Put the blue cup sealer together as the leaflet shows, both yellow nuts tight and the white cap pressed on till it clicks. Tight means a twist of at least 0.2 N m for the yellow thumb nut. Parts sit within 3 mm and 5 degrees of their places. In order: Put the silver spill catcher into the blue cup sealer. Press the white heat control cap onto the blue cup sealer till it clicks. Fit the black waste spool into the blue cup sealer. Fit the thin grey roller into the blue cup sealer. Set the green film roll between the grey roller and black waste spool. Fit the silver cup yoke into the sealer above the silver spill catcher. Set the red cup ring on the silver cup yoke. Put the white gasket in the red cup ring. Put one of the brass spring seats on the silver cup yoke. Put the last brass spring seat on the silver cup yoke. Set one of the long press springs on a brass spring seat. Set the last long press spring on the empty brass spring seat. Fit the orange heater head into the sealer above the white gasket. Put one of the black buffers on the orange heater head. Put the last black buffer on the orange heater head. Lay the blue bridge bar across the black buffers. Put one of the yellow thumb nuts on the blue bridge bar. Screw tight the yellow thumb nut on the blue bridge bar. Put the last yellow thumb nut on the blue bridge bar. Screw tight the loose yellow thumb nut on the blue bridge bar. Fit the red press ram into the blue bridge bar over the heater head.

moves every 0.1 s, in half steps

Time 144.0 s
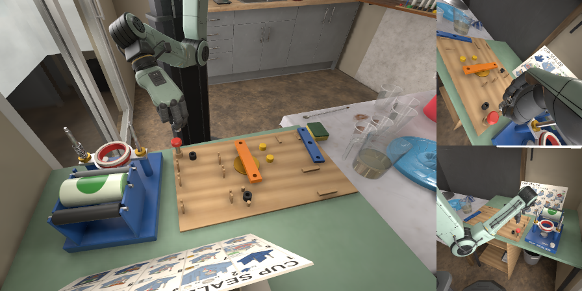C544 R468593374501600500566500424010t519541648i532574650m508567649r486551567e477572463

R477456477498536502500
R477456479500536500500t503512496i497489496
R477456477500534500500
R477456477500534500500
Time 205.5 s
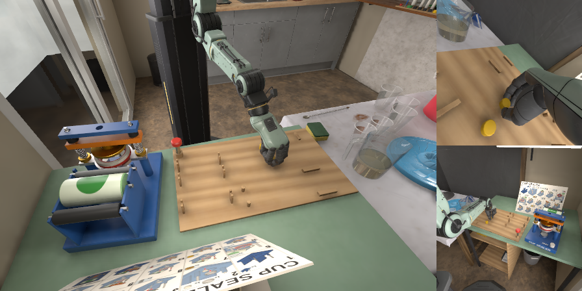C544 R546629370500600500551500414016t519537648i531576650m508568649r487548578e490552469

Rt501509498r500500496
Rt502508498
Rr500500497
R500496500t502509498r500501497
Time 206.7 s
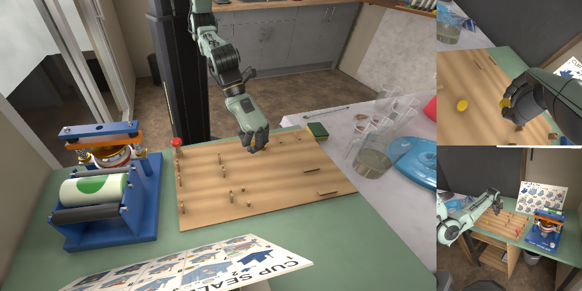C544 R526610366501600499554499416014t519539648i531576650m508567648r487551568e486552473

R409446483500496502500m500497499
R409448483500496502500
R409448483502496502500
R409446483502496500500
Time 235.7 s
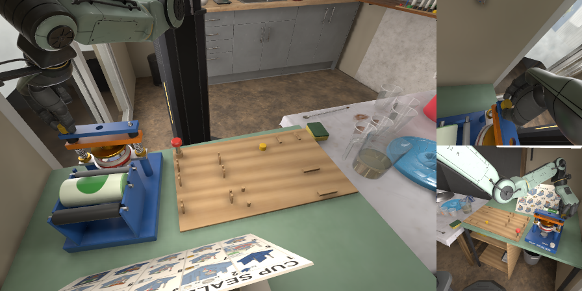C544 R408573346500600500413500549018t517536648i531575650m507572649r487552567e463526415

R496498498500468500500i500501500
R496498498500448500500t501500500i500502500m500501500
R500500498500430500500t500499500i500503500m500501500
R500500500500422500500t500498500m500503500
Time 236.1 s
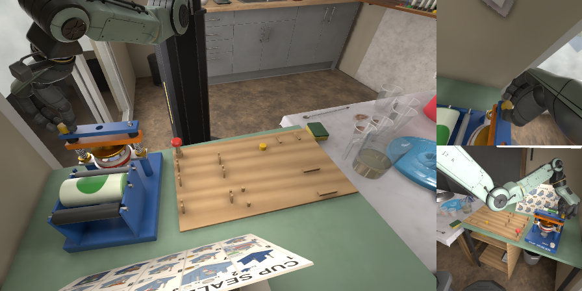C544 R407573345500600501401500513023t518534649i531577650m507574649r487552568e465534425

R500500504498422500500t500498499i500501500m500502499
R500500502498424500500t500499499
R500500500498428500500t501500500m500502500r500499503
R500500500498430500500i500501500m500503501r500498506
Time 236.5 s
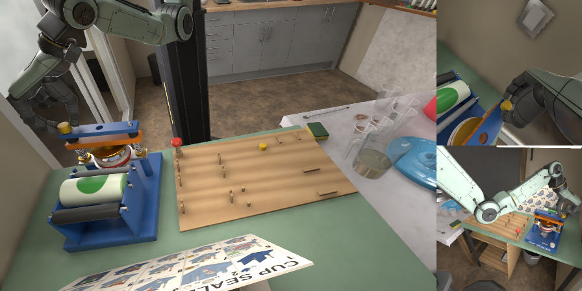C544 R407572345500600501407500462026t517532648i531578649m507576649r487552568e466541437

R500502500498432500500m501503501r500499506
R500502500500432500500t501501500i499501500r500499506
R500500502500432498500r500499505
R500500502498432498500i500501500
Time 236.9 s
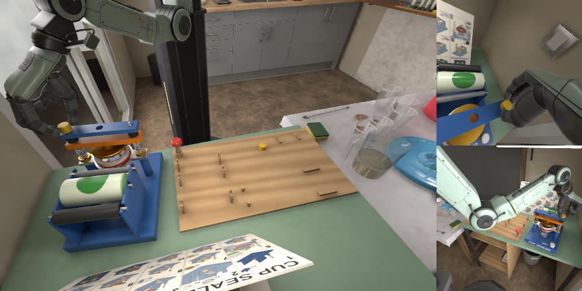C544 R407572345499600501444500417027t519532648i530579650m508579650r487549577e462543443

R500502500498432498500r500499502
R500502500500434498500
R500500500500432498500r500500501
R500500500500430496500
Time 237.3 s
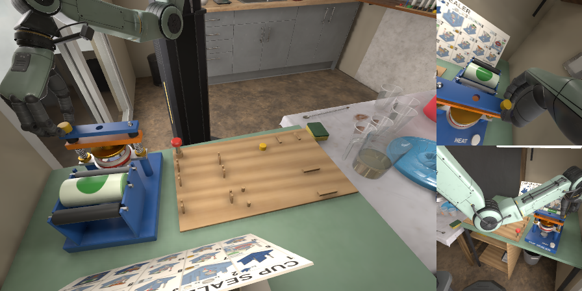C544 R407573345498600500487500401027t519533648i531579650m508579650r487548579e455540441

R500500500500426496500
R500500500500424498500t501502500i500499500m500498500
R500500500502422498500t501504500i500496500m500495500
R500498500502420498500
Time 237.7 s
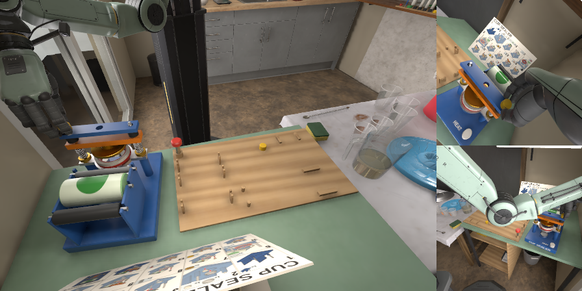C544 R407573345499600500550500413024t519535648i531578650m508577650r487549579e444531433

R502496500502428498500t500503500i500496500m500495500
R502498500502446498500t500499500i500501500m500501500
R502498500500488498500t500503499i499499499m500499499
R502498502500530498500t501508498i499496499m500497499r500500497
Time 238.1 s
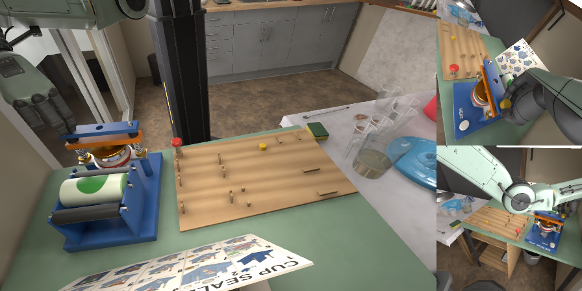C544 R407573345499600500577500436021t520535648i531577650m508575649r487549579e437522426

R502498502500560500500t501512497i499494499m499495498
R502498502500576500500r500500496
R502500500500580500500t502511497i499494498m500496498r500500497
R502500500500580500500m500496499r500500497
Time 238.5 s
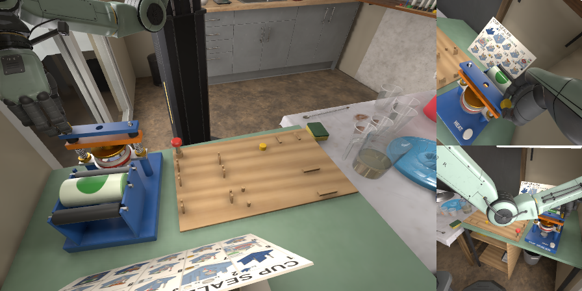C544 R407573345500600500535501406017t518538648i531575650m508572649r487549575e446534436

R502500500500578500500r500500497
R502498498498574500500r500501497
R502498498498570502500
R502500498500568502500t503512497i499495499r500501497
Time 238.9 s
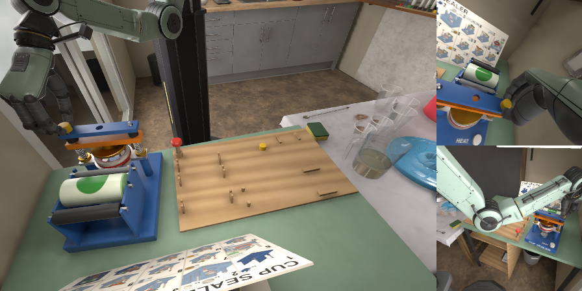C544 R407573346500600500478500402017t518537648i531575649m508571649r487550571e457541443

R502498496500568502500
R502498496500568502500r500501497
R502500496500568500500
R500500496500568500500
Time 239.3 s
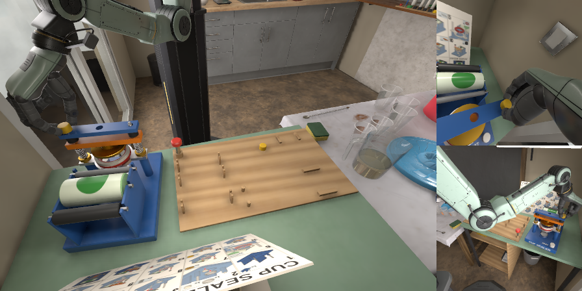C544 R407573346500600500438500422017t518537648i530575649m508571649r487551568e464543443

R500498496500568502500
R500498496500570502500
R500498494502574502500
R500498494502576502500t505512497r500501499
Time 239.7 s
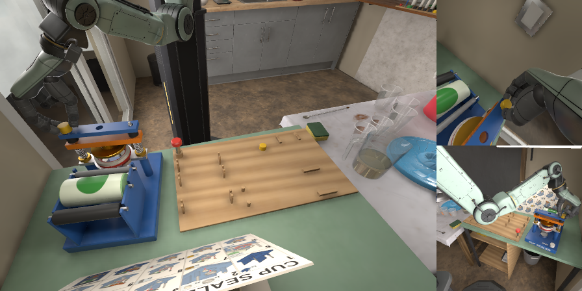C544 R408573346500600500407500464017t518537648i530575649m508571649r487551568e466540435

R498498494500578500500
R498498494500580500500
R498498496502578502500
R498498496502568502500
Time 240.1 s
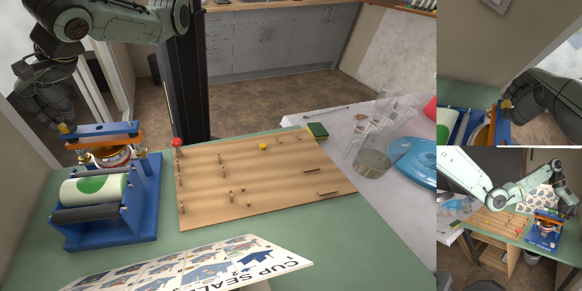C544 R408573346500600499403500523017t518537648i530575649m508571649r487552567e465531421

R496498496502552500500
R496498496500526500500
hold
hold
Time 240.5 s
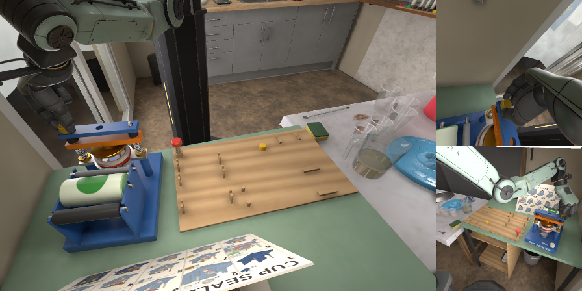C544 R408573346500600500414500551017t518537648i530575649m508571649r487552567e463526415

R500500500
hold
R498500498
hold
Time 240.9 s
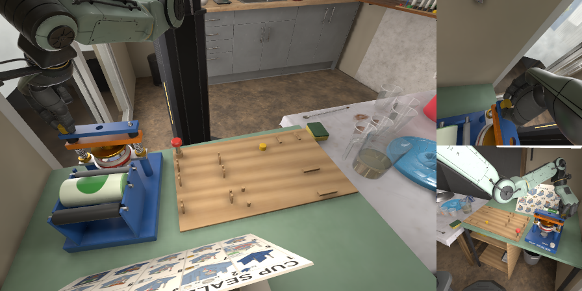C544 R408573346500600500414500551017t519537648i530575650m508571649r487552567e463526415

R500500500
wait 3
R500500500
hold
hold
